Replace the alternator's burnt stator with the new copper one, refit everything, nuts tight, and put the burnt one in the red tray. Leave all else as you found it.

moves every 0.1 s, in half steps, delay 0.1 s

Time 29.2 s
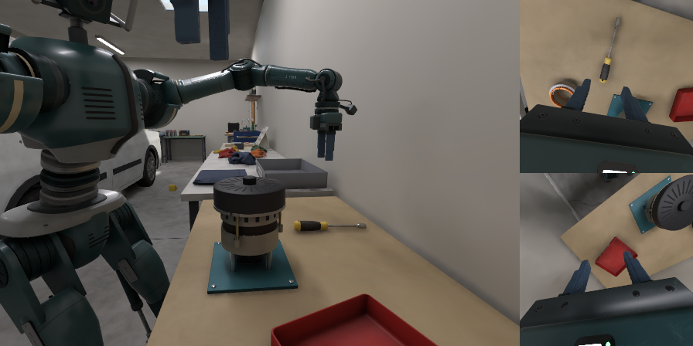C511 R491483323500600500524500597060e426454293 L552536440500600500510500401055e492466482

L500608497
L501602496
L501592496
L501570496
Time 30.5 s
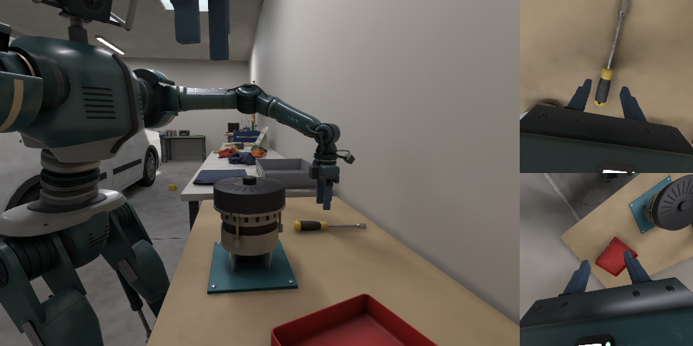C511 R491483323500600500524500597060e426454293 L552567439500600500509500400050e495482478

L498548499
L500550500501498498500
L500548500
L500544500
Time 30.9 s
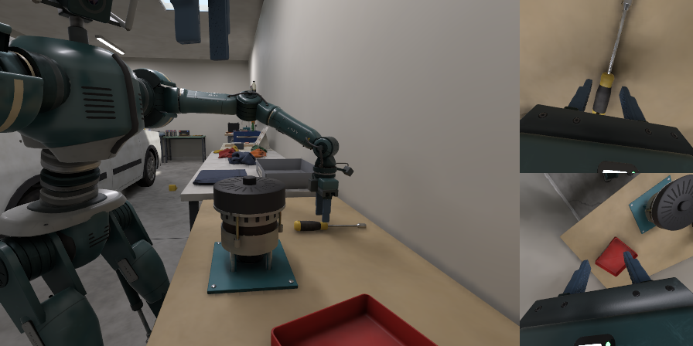C511 R491483323500600500524500597060e426454293 L552578438500600500509500400050e495489475

L500538500
L500530500
L501518498
hold
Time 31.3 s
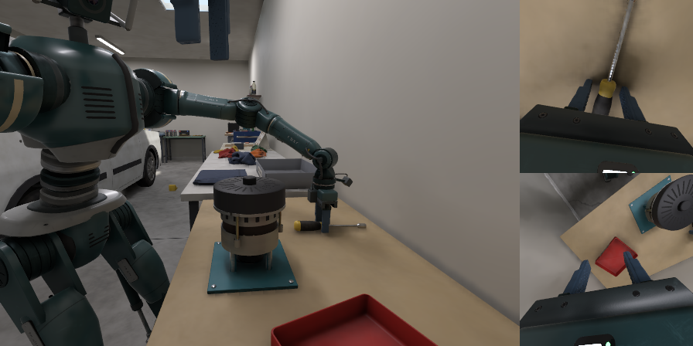C511 R491483323500600500524500597060e426454293 L552583438500600500509500400050e495493473

hold
L500500500500500500460
L499500502500500500460
L500500500500500500460
L502498501500500500460
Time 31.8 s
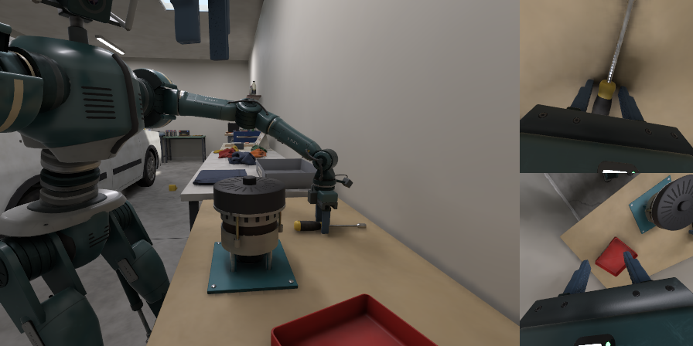C511 R491483323500600500524500597060e426454293 L552583438500600500509500400037e495493473

L500500500
hold
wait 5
L497500500
hold
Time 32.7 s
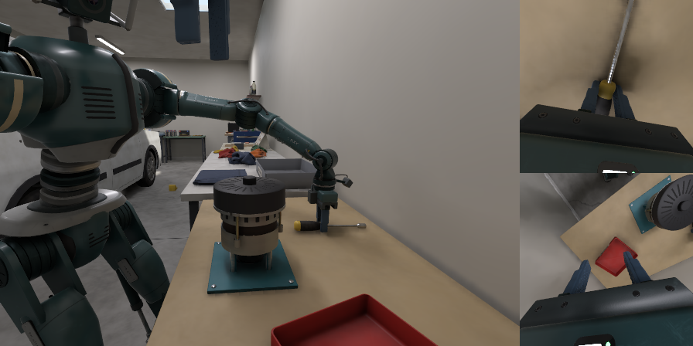C511 R491483323500600500524500597060e426454293 L552583438500600500509500400026e495493473

hold
hold
L500472500
L500438500
L500400497
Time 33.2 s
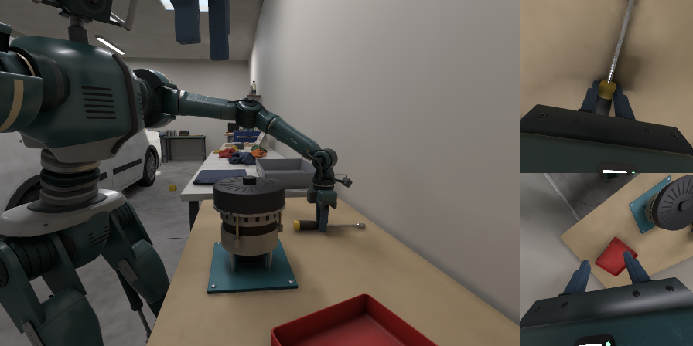C511 R491483323500600500524500597060e426454293 L552579439500600500509500400026e495489475

L496380495499498502500e498424526
L489372484491490508500e494426521
R500500503501502498492 L479372474485482516500
R505498524506506495500 L470374467482476521500
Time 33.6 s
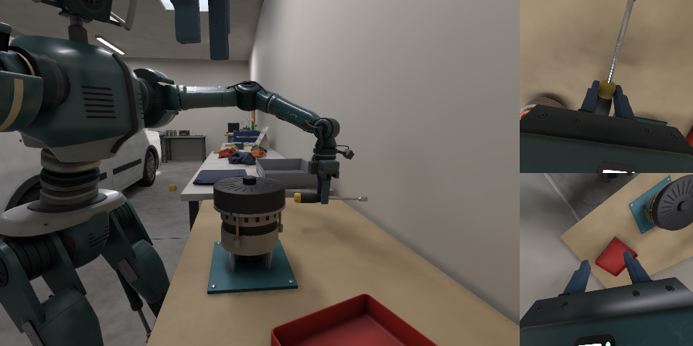C511 R491484323500600500524500597060e426455293 L550554436496600496514497401026e494474481

R510494550514512488500 L465374461481472526500
R515492579522520481500 L463378457481470528500
R521490598528526479500e502498501 L459380451480470530500
R523488612534528478500e503498502 L450388440481470531500
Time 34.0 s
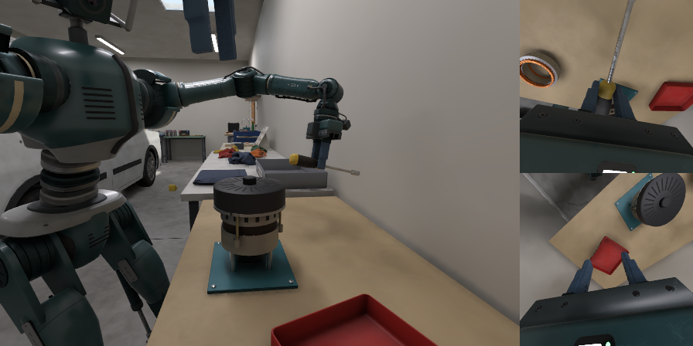C511 R494482339514598514536482591052e426455293 L542524426478595477539487409026e492465482

R523484615537528478500e506502502 L440398430482470534500
R524486614538528479500e508504503 L430414420483472535500
R523484615541528479500e511502506 L423428409485474536500
R521484608539524482500e512502507 L420448407488476536500
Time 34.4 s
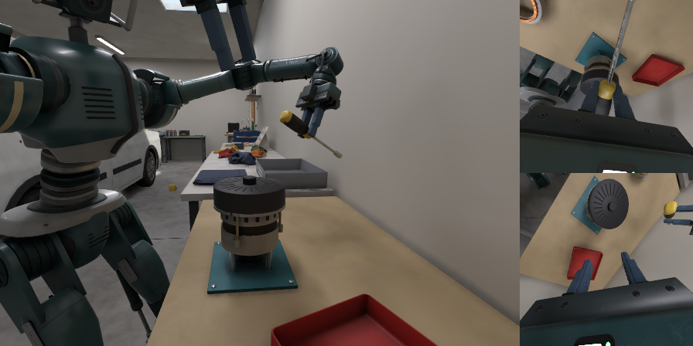C511 R499479364534587535548452573052e428455294 L527504409462583460561490421026e491460480

R521486598536520485500e516500509 L423460409489478534500
R516490575530516487500 L440472430492482527500
R511492551522510491500 L459482451494488518500
R506496525 L479492474496494509500
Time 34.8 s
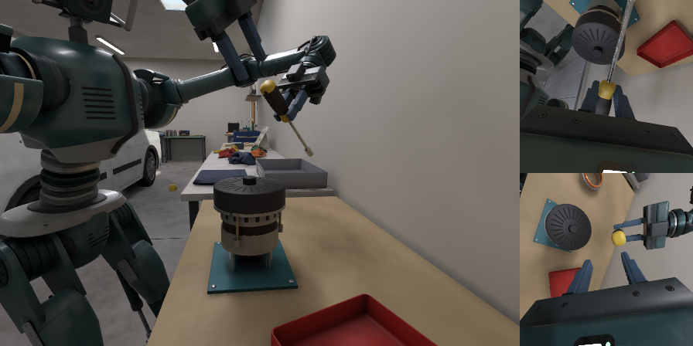C511 R502477381546574548551433554052e431455296 L513498394452572450572499430026e491459479

R502498507504502498500
hold
R500500500500500500500
R500502503
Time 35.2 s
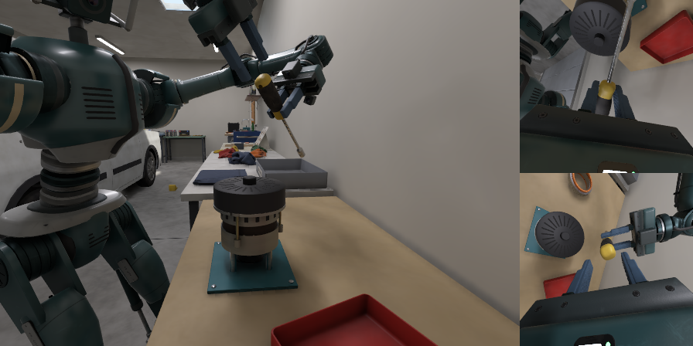C511 R502476382547573549551432553052e431455296 L513497393451571449572500431026e491460479

R512518517
R524536531497500500500
R534548538
R535550539
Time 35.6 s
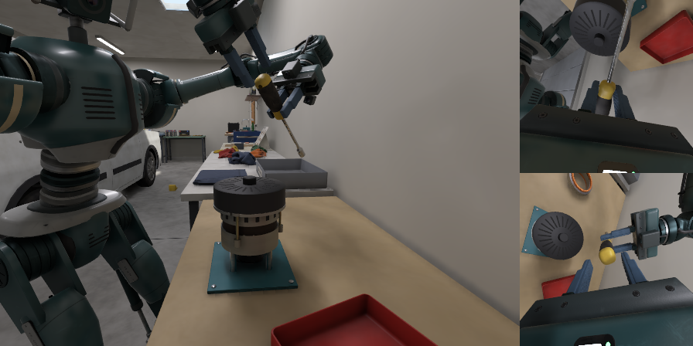C511 R506481386547574548551433554052e437455300 L513497393451571449572500431026e491460479

R530546533
R523536522
R513520512
hold
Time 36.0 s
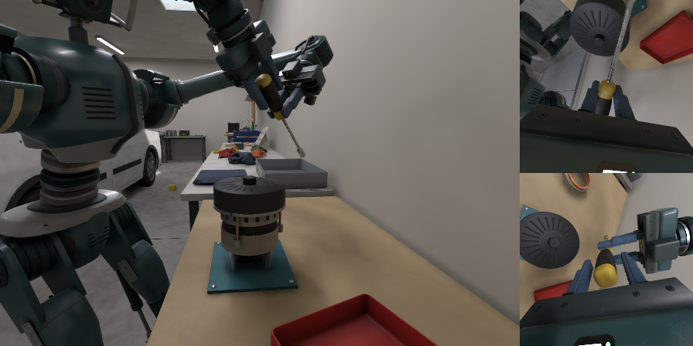C511 R512490393547574548551433554052e443458304 L513497393451571449572500431026e491460479

R500500500
R500500500500500500460
R500500500500500500460
R500500500500500500460
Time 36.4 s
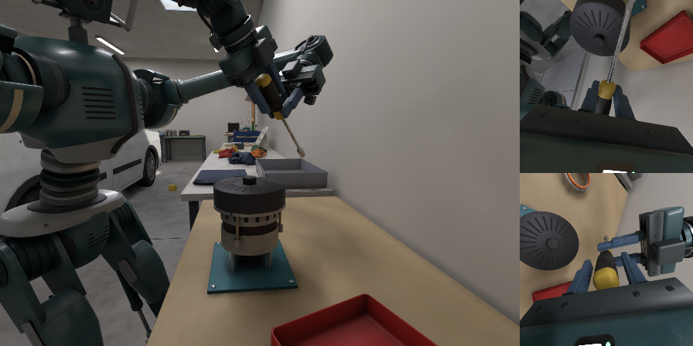C511 R512491393547574548551433554040e443458304 L513497393451571449572500431026e491460479

R498500499500500500460
hold
R500500500
hold
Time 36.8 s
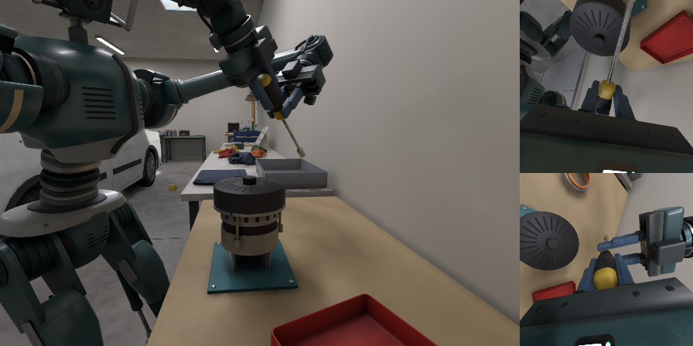C511 R512491393547574548551433554029e443458304 L513498393451571449572500431026e491460479

hold
L500500500500500500518
hold
hold
hold
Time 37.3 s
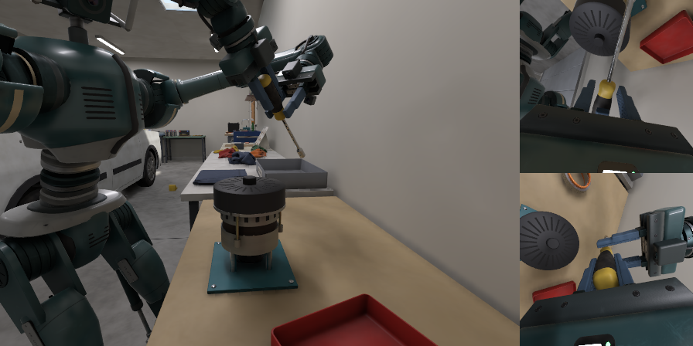C511 R512491393547574548551433554029e443458304 L513497393451571449572500431044e491460479

L507490508
L519470522
R493488492 L525464529497510490508
R482472481 L520476530492528474500
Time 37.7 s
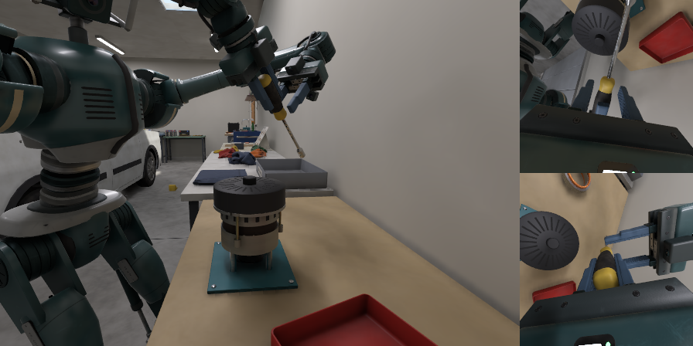C511 R511489392547574548551433554029e442458304 L517492398452572450568495427052e490458479

R471468455498504506500e464484475 L502500517489546459500
R465478423494512518500e456486469 L487526500487558448500e495488504
R464494398490518530500e454492468 L476544489488568443500e496490505
R467512387487522538500e462496474 L472550487488572446500e499498502
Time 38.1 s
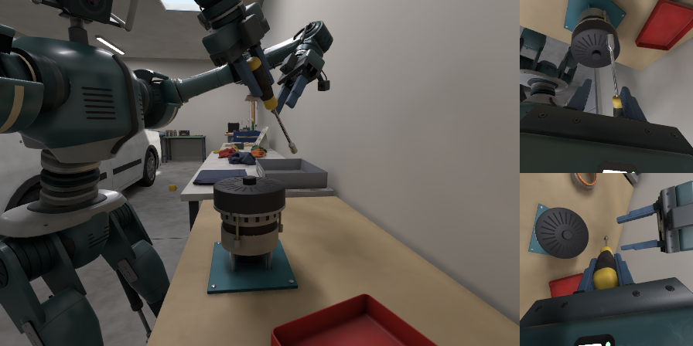C511 R504485377541581541563442552029e434455297 L514497398461583461530471409052e490456479

R470520384484526538500e467498477 L472550487490574450500
R469522381481528538500e469498481 L472550487495578451500
R468522380479528537500e474496485 L472548487497578455500
R467524377478528536500e477498488 L472550487500580457500
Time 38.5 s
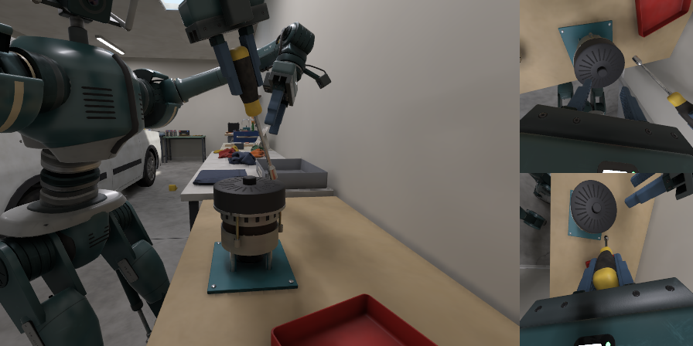C511 R498490352523595523585469543029e427455293 L508508395475593475464467413052e490457477

R471522383477528533500e480498490 L472548487503582462500
R473520389477528530500e485498494 L472548487508584466500
R477514405479524524500 L472546487510584470500
R482510431485516516500 L474544488512580474500
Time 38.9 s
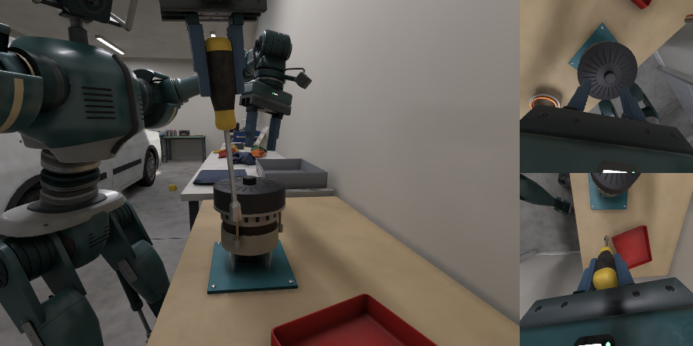C511 R492494329504600505596495528029e424454292 L502518392490599490414486451052e491457471

R490508457490510510500 L477538490511568478500
L483528492511550486500
R500500497 L491516496506530492500
L496506499502512497500
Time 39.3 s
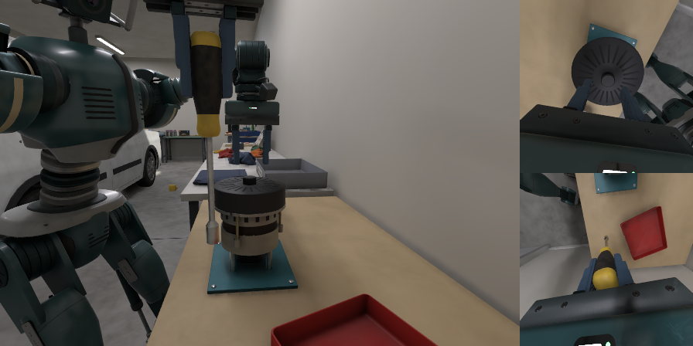C511 R491495323500600501597500524029e423455291 L498524390500600500401500489052e491458465

hold
hold
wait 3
L503500500
hold
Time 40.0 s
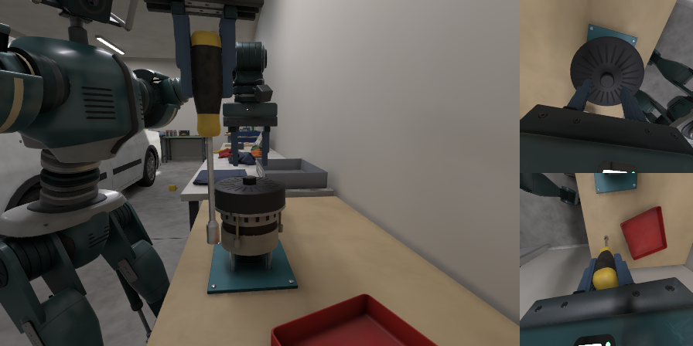C511 R491494323500600501597500524029e423455291 L498524390500600500401500489052e491458465

L500500500
hold
hold
L497520500
L497542500500502500500
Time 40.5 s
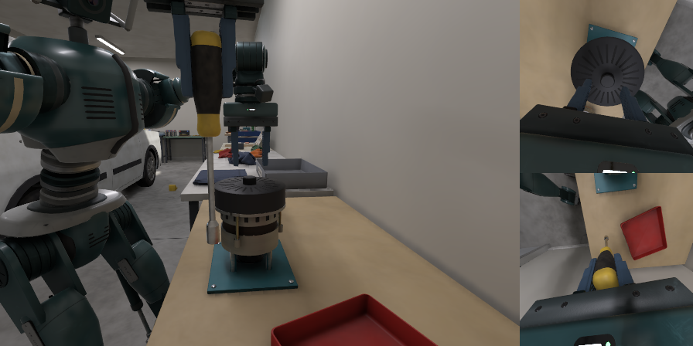C511 R491494323500600501597500524029e423455291 L498526390500600500401500489052e491459465

L497548500
L498538499
L498522499
hold
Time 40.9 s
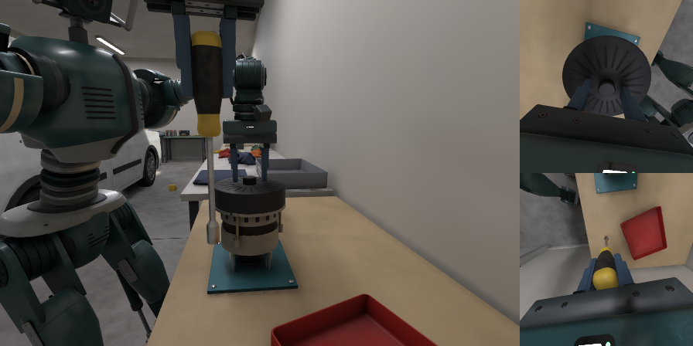C511 R491494323500600501597500524029e423455291 L498534390500600500400500490052e493463464

hold
L500500500500500500460
L500500500500500500460
L500500500500500500460
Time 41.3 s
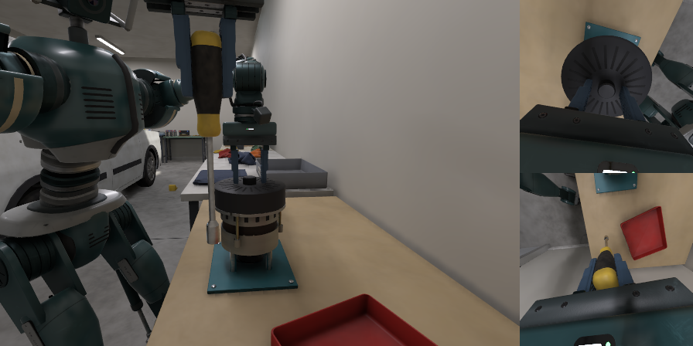C511 R491494323500600501597500524029e423455291 L498534390500600500400500490036e493463464

L499500502500500500460
hold
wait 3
L500484500
L502464501
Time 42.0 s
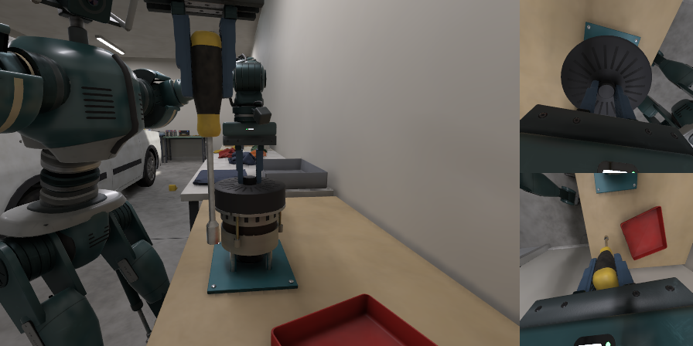C511 R491495323500600501597500524029e423455291 L498534390500600500400500490029e493463464

L505428504e488460506
L513416510
L549434527
L589460548
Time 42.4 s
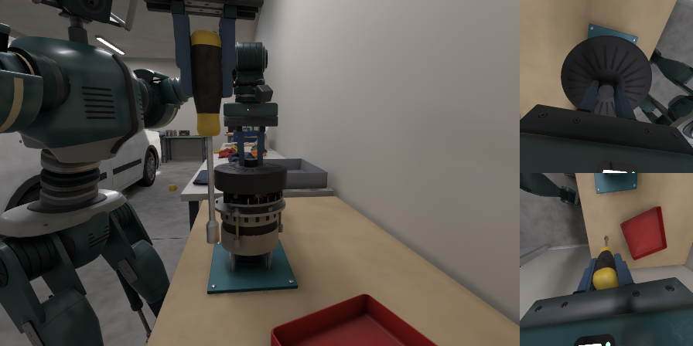C511 R491494323500600501597500524029e423455291 L500520392500600500400500490029e490456467

L610482560
L613496563
L614512561
L605530557
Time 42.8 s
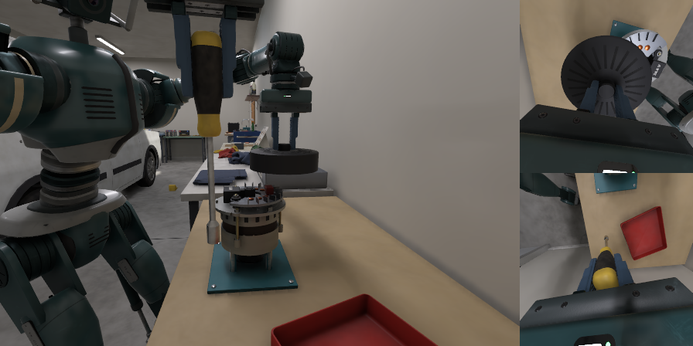C511 R491494323500600500597500524029e423455291 L524517404500600500400500490029e492460473

L591562549
L571594539
L543616523
L522626511
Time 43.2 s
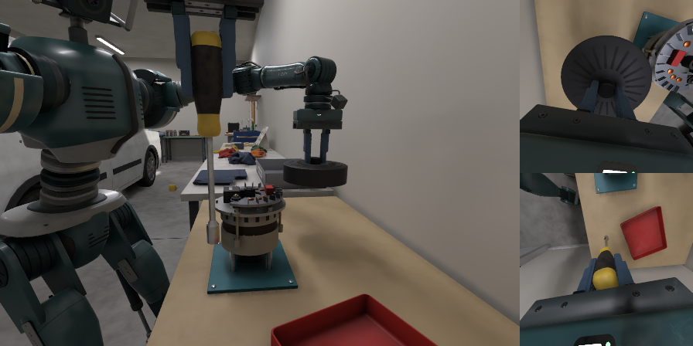C511 R491495323500600500597500524029e423455291 L543536414500600500401500490029e494472472

L508630503e508560486
L503628500
L500612497
L498592499
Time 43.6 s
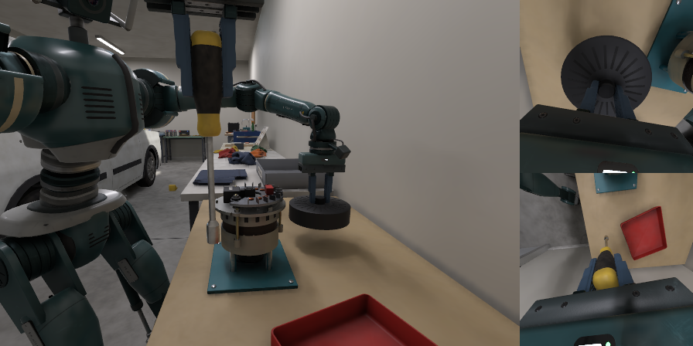C511 R491495323500600500597500524029e423455291 L544563415500600500400500490029e495485468

L498562499
L498538499
L500516500
hold
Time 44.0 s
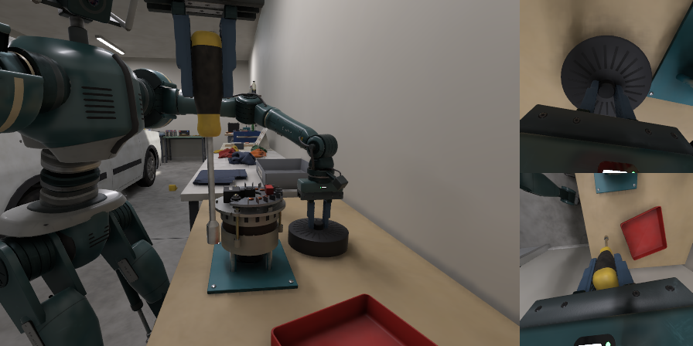C511 R491494323500600501597500524029e423455291 L543572415500600500400500490029e495491467

hold
L500500500500500500523
hold
hold
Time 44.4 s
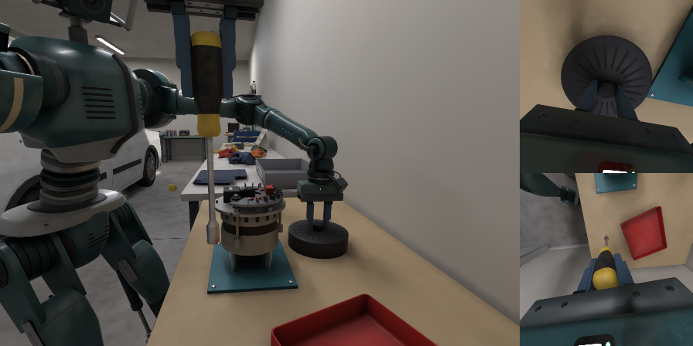C511 R491495323500600501597500524029e423455291 L543572415500600500401500490046e495491466

hold
hold
hold
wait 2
R500498517500524500500 L499476502
